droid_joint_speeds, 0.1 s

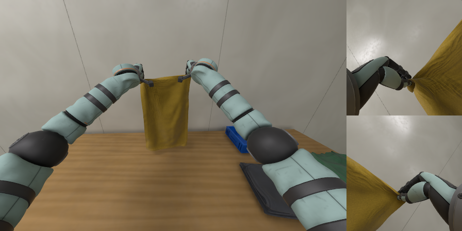R joints 100 23 -29 46 26 -49 51, 787 -72 545, 80 10 -59, 59 4 81, 0, tips 12 33 105, 18 41 105, 4 45 107. L joints 96 39 -42 62 30 -61 68, 770 163 530, 81 6 -59, -59 -4 -81, 0, tips 12 -30 105, 19 -41 105, 4 -42 107. Torso joints 247. Base. Head 0 18. Camera 157 1 606, 90 0 -43, 0 -100 0

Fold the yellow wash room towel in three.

[-0.52, 0.09, 0.04, 0.79, -0.24, -0.29, 0.32, 1.00, 0.000, 0.000, 0.000, 0.000, 0.000, 0.000, 0.000, 0.000, 0.000, -0.34, 0.13, -0.04, 0.54, -0.08, -0.27, 0.36, 1.00, 0.000, 0.000, 0.000, 0.000, 0.000, 0.000, 0.000, 0.000, 0.000, 0.008, 0.000, 0.000, 0.00, 0.00, 0.00]
